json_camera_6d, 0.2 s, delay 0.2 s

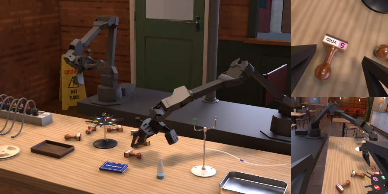R -193 -143 1912, 85 19 -49, -48 -9 -87, 66. L -33 180 1641, -55 72 42, 39 -22 89, 58. Camera 689, -1 -96 -28
{"right": {"position": [-0.193, -0.143, 1.912], "rotation": [0.206, -0.979, -0.012, -0.479, -0.090, -0.873], "gripper": 0.066}, "left": {"position": [-0.033, 0.180, 1.641], "rotation": [-0.739, -0.654, 0.164, 0.394, -0.221, 0.892], "gripper": 0.058}}

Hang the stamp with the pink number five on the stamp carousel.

{"right": {"position": [-0.193, -0.143, 1.912], "rotation": [0.206, -0.978, -0.012, -0.479, -0.090, -0.873], "gripper": 0.066}, "left": {"position": [-0.041, 0.187, 1.642], "rotation": [-0.740, -0.649, 0.177, 0.387, -0.196, 0.901], "gripper": 0.058}}
